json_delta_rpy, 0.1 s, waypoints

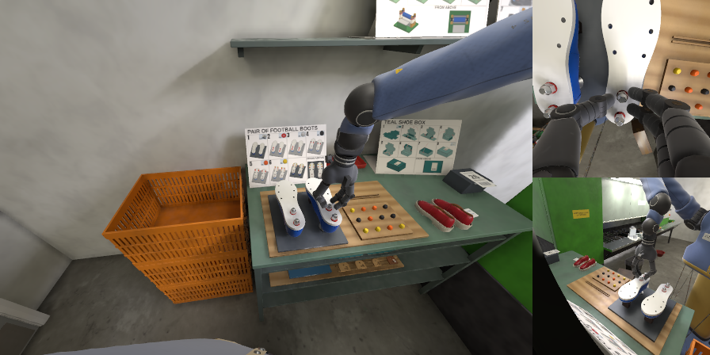R 628 -25 159, 0 0 -100, 52 -85 0, 20, tips 0 -22 177, 15 20 178, -15 21 178. Base. Camera 136 27 638, 72 29 -64, 37 -93 0

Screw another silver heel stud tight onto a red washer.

{"arm": {"position": {"x": -1.5, "y": -0.6, "z": -5.4}, "rotation": {"roll": 0.1, "pitch": 0.0, "yaw": 35.2}, "grip": 0.12, "thumb": {"thumb_x": 0.0, "thumb_y": 0.7, "thumb_z": -0.1}, "index": {"index_x": 0.0, "index_y": -0.4, "index_z": -0.1}, "middle": {"middle_x": 0.0, "middle_y": -0.9, "middle_z": -0.9}}, "base": {"forward": 0.4, "left": -0.5, "turn_left": 0.0}}
